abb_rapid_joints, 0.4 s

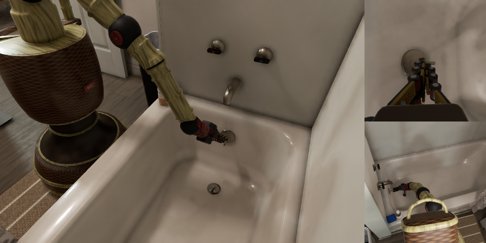R joints -5 81 42 28 88 36 -67, 747 224 295, 32 61 -72, 1 -76 -65, 0. Torso joints 28. Camera 961 -599 1138, -35 67 -66, 89 45 -2
MoveAbsJ [-4.9,81.0,41.7,27.9,87.8,35.9,-66.8], vmax, fine, tool0;
g_MoveTo 0.0;
Set_torso [28.3];

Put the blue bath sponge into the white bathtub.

MoveAbsJ [-4.5,67.1,45.4,39.0,72.3,38.4,-69.7], vmax, fine, tool0;
g_MoveTo 40.0;
